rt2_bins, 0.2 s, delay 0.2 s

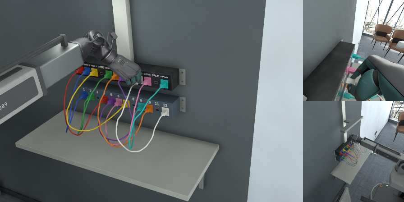R 792 -126 271, 50 3 -87, -8 -99 -8, 0, tips 14 37 121, 16 60 122, 7 33 70, -8 29 64, -17 31 57. Base. Camera -254 -810 820, 76 45 -46, 49 -87 -5

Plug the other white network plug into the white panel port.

0 132 129 127 130 127 121 255 128 128 129 128 128 128 128 128 128 128 128 128 128 128 128 128 128 128
